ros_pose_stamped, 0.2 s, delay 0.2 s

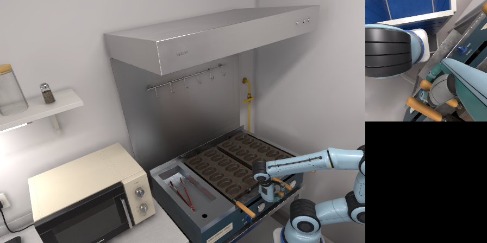R 371 92 867, 62 -63 -47, -33 33 -88, 7, tips 18 40 148, 25 64 150, 5 66 149, -15 64 145, -33 68 130. Camera -684 300 1862, 86 23 -45, 19 -97 -12
pose: {position: {x: 0.3709, y: 0.0917, z: 0.8673}, orientation: {x: -0.328, y: 0.792, z: -0.476, w: 0.197}}
gripper: {position: 0.0069}
thumb: {thumb_x: 0.0184, thumb_y: 0.0402, thumb_z: 0.1479}
index: {index_x: 0.0249, index_y: 0.0641, index_z: 0.1497}
middle: {middle_x: 0.0050, middle_y: 0.0657, middle_z: 0.1491}
ring: {ring_x: -0.0150, ring_y: 0.0642, ring_z: 0.1451}
little: {little_x: -0.0331, little_y: 0.0679, little_z: 0.1298}

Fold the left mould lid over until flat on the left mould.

pose: {position: {x: 0.3752, y: 0.0873, z: 0.8929}, orientation: {x: -0.321, y: 0.775, z: -0.503, w: 0.207}}
gripper: {position: 0.0000}
thumb: {thumb_x: 0.0182, thumb_y: 0.0477, thumb_z: 0.1479}
index: {index_x: 0.0249, index_y: 0.0604, index_z: 0.1490}
middle: {middle_x: 0.0050, middle_y: 0.0607, middle_z: 0.1491}
ring: {ring_x: -0.0149, ring_y: 0.0617, ring_z: 0.1450}
little: {little_x: -0.0330, little_y: 0.0644, little_z: 0.1297}
